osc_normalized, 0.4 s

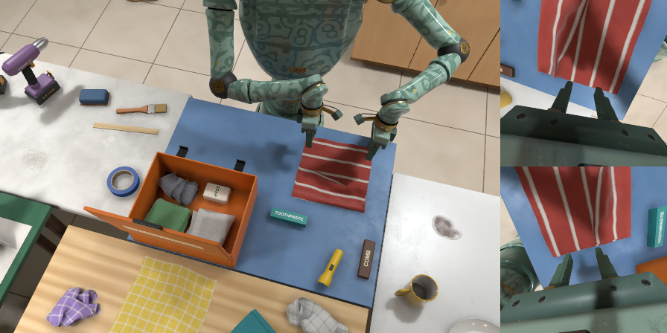R 354 52 106, 25 5 -97, 95 -19 24, 43. L 397 248 108, 22 -15 -96, -95 20 -25, 41. Base. Camera 1149 -86 1368, -47 -4 -88, -5 100 -2

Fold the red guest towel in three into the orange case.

[0.000, 0.000, 0.000, 0.000, 0.000, 0.000, 0.22, 0.214, -0.043, -0.075, 0.064, 0.084, 0.013, 0.31, 0.000, 0.000, 0.000]
